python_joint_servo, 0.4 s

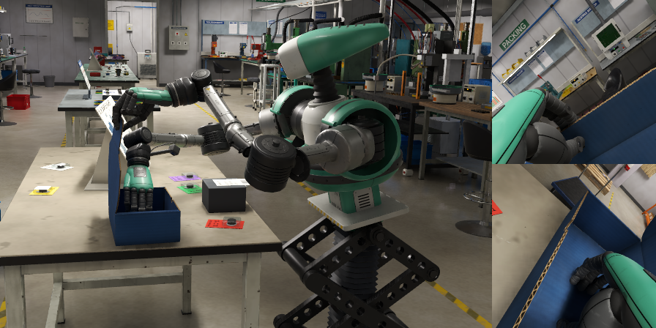R joints 80 33 -64 82 95 -72 -49, 569 -50 17, 4 0 -100, 1 100 0, 49, tips 15 16 124, 20 81 125, 4 80 125, -13 81 121, -28 83 109. L joints 96 29 -62 109 21 -89 63, 631 49 278, 58 2 -82, -82 -3 -58, 0, tips 15 -40 123, 24 -53 125, 6 -53 126, -10 -42 56, -22 -42 51. Torso joints 155. Base. Camera 705 1524 494, -25 -95 -20, -97 25 3
right.servo_j([1.403, 0.575, -1.123, 1.433, 1.655, -1.255, -0.861])
right.gripper.move(0.049)
right.move_thumb(0.015, 0.016, 0.124)
right.move_index(0.020, 0.081, 0.125)
right.move_middle(0.004, 0.080, 0.125)
right.move_ring(-0.013, 0.081, 0.121)
right.move_little(-0.028, 0.083, 0.109)
left.servo_j([1.675, 0.514, -1.088, 1.900, 0.375, -1.547, 1.108])
left.gripper.move(0.000)
left.move_thumb(0.015, -0.040, 0.123)
left.move_index(0.024, -0.053, 0.125)
left.move_middle(0.006, -0.053, 0.126)
left.move_ring(-0.010, -0.042, 0.056)
left.move_little(-0.022, -0.042, 0.051)
torso.move(0.155)
base.move(0.000, 0.000, 0.000)

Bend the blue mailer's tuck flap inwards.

right.servo_j([1.388, 0.567, -1.139, 1.406, 1.641, -1.248, -0.881])
right.gripper.move(0.050)
right.move_thumb(0.015, 0.015, 0.125)
right.move_index(0.021, 0.080, 0.125)
right.move_ring(-0.013, 0.080, 0.121)
right.move_little(-0.027, 0.083, 0.109)
left.servo_j([1.589, 0.606, -1.230, 2.082, 0.016, -1.486, 1.290])
left.move_thumb(0.018, -0.064, 0.113)
left.move_index(0.021, -0.042, 0.120)
left.move_middle(0.004, -0.037, 0.117)
left.move_ring(-0.010, -0.043, 0.055)
left.move_little(-0.021, -0.041, 0.052)
torso.move(0.153)
